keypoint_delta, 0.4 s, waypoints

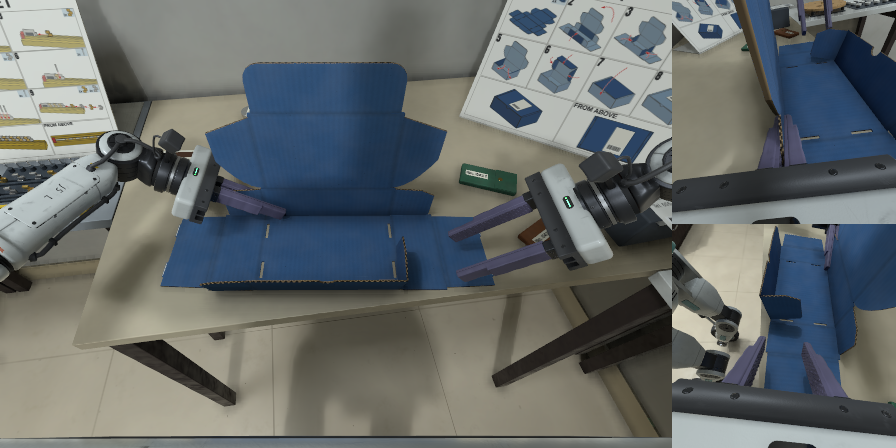R 195 435 262, -71 71 2, 3 1 100, 60. L -107 478 382, 87 50 -1, 0 -2 -100, 3. Base. Head 0 54. Camera 1298, 0 81 59, 100 0 0

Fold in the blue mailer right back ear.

R506502573499506524520506521 L500504499501501504501501495 B500500500
